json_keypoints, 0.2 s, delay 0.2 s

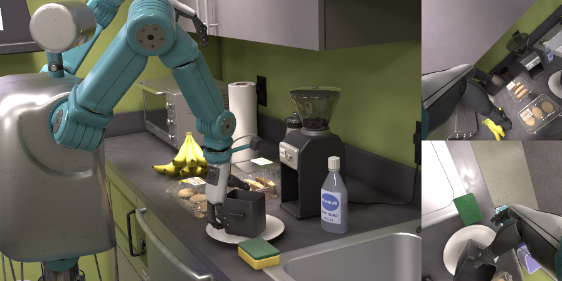R 378 -320 115, 59 35 -73, -69 -26 -68, 93, tips 15 -8 124, 21 100 126, 4 101 125. L 408 29 466, 0 0 -100, -100 0 0, 96, tips 15 12 123, 21 -106 124, 4 -106 125. Camera -180 -1536 632, 37 89 -26, 92 -40 -5
{"right": {"points": [307.5, -361.4, 202.9, 416.9, -305.0, 153.5, 339.1, -334.2, 77.0], "thumb": [14.8, -7.8, 124.3], "index": [21.4, 99.8, 125.7], "middle": [4.1, 100.5, 125.2]}, "left": {"points": [408.4, 28.7, 586.4, 350.4, 28.8, 466.4, 466.4, 28.8, 466.4], "thumb": [15.2, 12.0, 123.1], "index": [21.2, -105.6, 124.2], "middle": [4.1, -106.2, 125.3]}}

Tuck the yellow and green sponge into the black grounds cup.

{"right": {"points": [346.8, -359.5, 210.7, 439.5, -338.0, 118.1, 334.8, -358.1, 78.5], "thumb": [14.9, -8.0, 124.5], "index": [21.3, 101.3, 125.7], "middle": [4.1, 101.1, 125.1]}, "left": {"points": [408.8, 29.0, 586.4, 350.8, 29.1, 466.4, 466.8, 29.0, 466.4]}}
